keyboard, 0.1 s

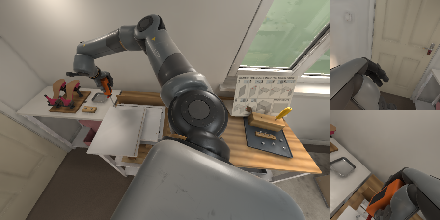R -365 451 572, 0 100 -1, -1 1 100, 36, tips 17 21 124, 26 73 125, 6 73 124, -14 66 121. L -498 349 -26, -26 71 66, 93 0 37, 49, tips 17 -14 124, 27 -80 125, 6 -80 125, -16 -81 121. Base. Head -64 49. Camera 1486, 0 76 65, 100 0 0

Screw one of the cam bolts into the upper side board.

R> a1 r1 w1 x15 L> w1
